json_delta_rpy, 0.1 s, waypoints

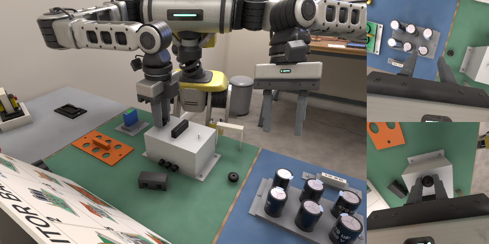R 400 0 101, 0 0 -100, -95 31 0, 24. L 474 275 162, 41 5 -91, -28 -94 -18, 45. Base. Camera 863 171 408, -82 -20 -54, -22 97 -2

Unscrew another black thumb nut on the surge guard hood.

{"right": {"position": {"x": 0.1, "y": 0.0, "z": -0.9}, "rotation": {"roll": -0.1, "pitch": 0.0, "yaw": 1.9}, "grip": 0.00}, "left": {"position": {"x": 0.3, "y": -0.8, "z": -0.4}, "rotation": {"roll": -0.2, "pitch": 0.1, "yaw": 0.4}}, "base": {"forward": -0.2, "left": -0.1, "turn_left": 0.0}}
